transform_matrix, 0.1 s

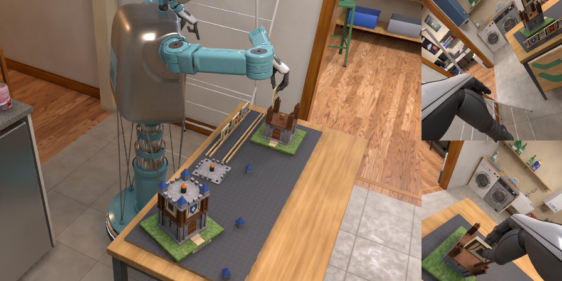R 485 -242 254, 1 1 -100, 70 -71 0, 3, tips 14 37 124, 24 55 125, 6 56 125. L 288 391 234, 0 0 -100, -92 39 0, 64, tips 15 8 124, 15 -100 126, 6 -43 74. Base. Camera -339 -1626 1059, 30 76 -57, 94 -32 7
right matrix: 0.713 0.701 0.006 0.485 0.701 -0.713 0.008 -0.242 0.010 -0.001 -1.000 0.254; gripper: 0.003; thumb: 0.014 0.037 0.124; index: 0.024 0.055 0.125; middle: 0.006 0.056 0.125
left matrix: -0.390 -0.921 -0.001 0.288 -0.921 0.390 -0.001 0.391 0.001 0.001 -1.000 0.234; gripper: 0.064; thumb: 0.015 0.008 0.124; index: 0.015 -0.100 0.126; middle: 0.006 -0.043 0.074
base: 0.000 0.000 0.000

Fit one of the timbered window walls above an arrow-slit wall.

right matrix: 0.716 0.698 0.006 0.485 0.698 -0.716 0.001 -0.250 0.005 0.003 -1.000 0.237; gripper: 0.000; thumb: 0.016 0.049 0.121; index: 0.023 0.048 0.123; middle: 0.006 0.052 0.124
left matrix: -0.390 -0.921 -0.002 0.288 -0.921 0.390 0.000 0.392 0.001 0.002 -1.000 0.234; thumb: 0.015 0.007 0.124; index: 0.015 -0.101 0.126
